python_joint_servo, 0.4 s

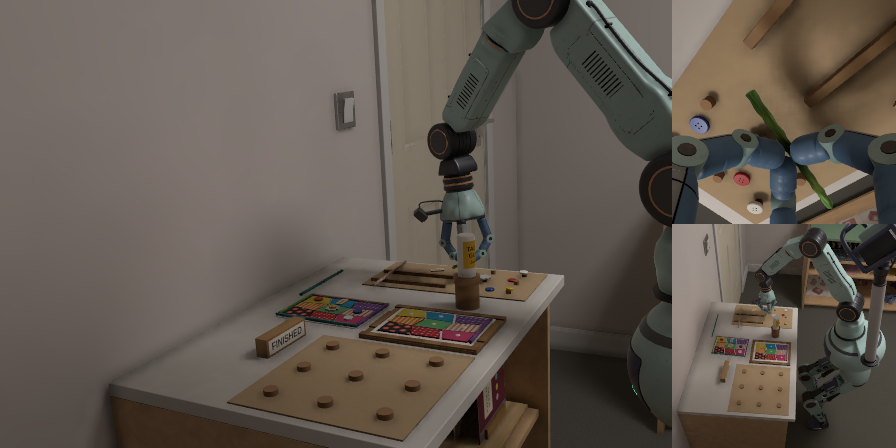R joints 28 22 111 6 46 51, 350 -198 840, -12 5 -99, 12 -99 -7, 4, tips 0 -8 133, 12 7 134, -6 3 134. Torso joints 194. Base. Camera 50 1199 1253, 38 -90 -22, -93 -37 -7
arm.servo_j([0.484, 0.381, 1.937, 0.108, 0.794, 0.888])
arm.gripper.move(0.004)
arm.move_thumb(0.000, -0.008, 0.133)
arm.move_index(0.012, 0.007, 0.134)
arm.move_middle(-0.006, 0.003, 0.134)
torso.move(0.194)
base.move(0.000, 0.000, 0.000)

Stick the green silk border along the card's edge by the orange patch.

arm.servo_j([0.250, 0.322, 1.936, 0.067, 0.849, 1.065])
arm.gripper.move(0.000)
arm.move_thumb(0.000, -0.006, 0.132)
arm.move_index(0.008, 0.005, 0.131)
arm.move_middle(-0.002, 0.002, 0.131)
